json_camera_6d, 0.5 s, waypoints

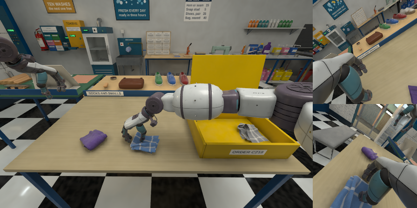R -113 187 638, 1 85 52, -99 -6 11, 45, tips 21 26 153, 34 91 155, 9 91 154. L -521 -63 610, 0 85 52, 0 52 -85, 60, tips 21 -18 153, 34 -98 154, 9 -99 154. Base. Head 0 32. Camera 519, 0 -85 -52
{"right": {"position": [-0.113, 0.187, 0.638], "rotation": [-0.121, 0.522, -0.845, -0.993, -0.056, 0.107], "gripper": 0.045, "thumb": [0.021, 0.026, 0.153], "index": [0.034, 0.091, 0.155], "middle": [0.009, 0.091, 0.154]}, "left": {"position": [-0.521, -0.063, 0.610], "rotation": [1.000, -0.002, 0.001, 0.002, 0.523, -0.852], "gripper": 0.060, "thumb": [0.021, -0.018, 0.153], "index": [0.034, -0.098, 0.154], "middle": [0.009, -0.099, 0.154]}, "base": [0.000, 0.000, 0.000], "head": [-0.001, 0.550]}

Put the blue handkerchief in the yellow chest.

{"right": {"position": [-0.113, 0.195, 0.643], "rotation": [-0.120, 0.525, -0.843, -0.993, -0.058, 0.106], "gripper": 0.035, "thumb": [0.022, 0.031, 0.153], "index": [0.033, 0.085, 0.155], "middle": [0.009, 0.086, 0.154]}, "left": {"position": [-0.521, -0.064, 0.610], "rotation": [1.000, -0.003, 0.001, 0.002, 0.524, -0.852], "gripper": 0.061, "thumb": [0.021, -0.018, 0.153], "index": [0.034, -0.098, 0.154], "middle": [0.009, -0.099, 0.154]}, "base": [0.000, 0.000, 0.000], "head": [-0.003, 0.550]}
